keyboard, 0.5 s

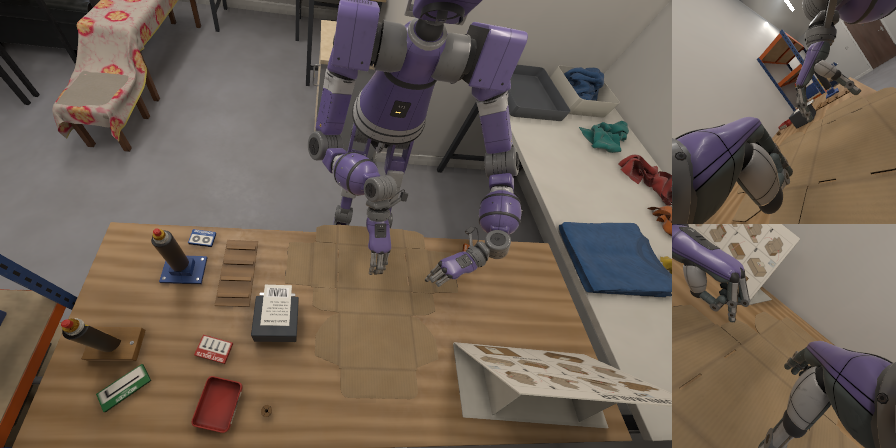R 229 851 435, 0 100 0, 12 0 -99, 96, tips 15 -12 123, 21 105 124, 4 106 126, -12 107 122. L 395 864 363, -45 87 -22, 77 50 39, 0, tips 21 -44 81, 18 -47 124, 6 -43 74, -10 -41 66. Base. Camera 937, 10 84 53, 99 -12 0

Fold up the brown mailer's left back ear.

L> a65 f35 w76 k3 q3 j5
